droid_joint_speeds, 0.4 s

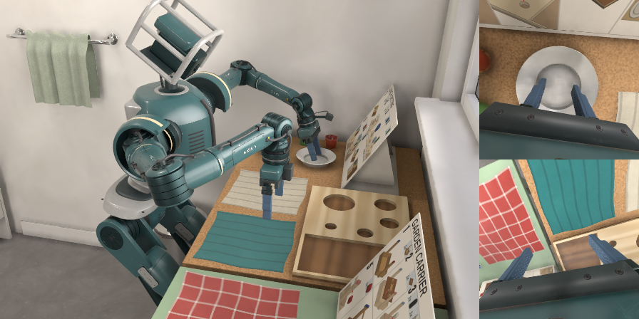R joints 109 54 -91 113 106 -98 60, 404 -219 950, 0 0 -100, 0 100 0, 110. L joints 40 91 -51 116 -101 62 22, 410 421 792, 33 -4 -94, -11 -99 1, 50. Torso joints 270. Base. Camera 657 -1284 1616, -28 85 -45, 95 31 0

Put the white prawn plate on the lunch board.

[0.00, 0.00, 0.00, 0.00, 0.00, 0.00, 0.00, 0.00, -0.04, -0.03, -0.04, -0.03, -0.05, -0.07, 0.01, 0.54, 0.000, 0.000, 0.000, 0.000]
